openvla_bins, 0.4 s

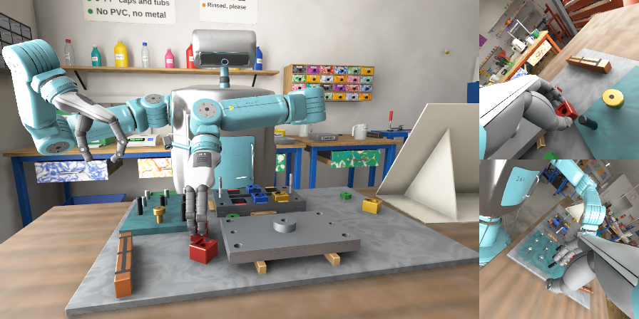R -303 -9 567, 0 98 19, 100 -2 9, 41, tips 15 19 124, 24 75 125, 6 75 125. L -77 122 492, 0 99 17, -11 -17 98, 31, tips 15 -23 125, 24 -69 125, 7 -69 126. Base. Camera 1136, 0 -98 -19

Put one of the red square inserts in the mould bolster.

128 128 128 128 128 128 109 128 128 128 128 128 128 128 128 128 128 126 128 128 128 128 36 130 109 122 127 135 126 128 137 125 128 128 128
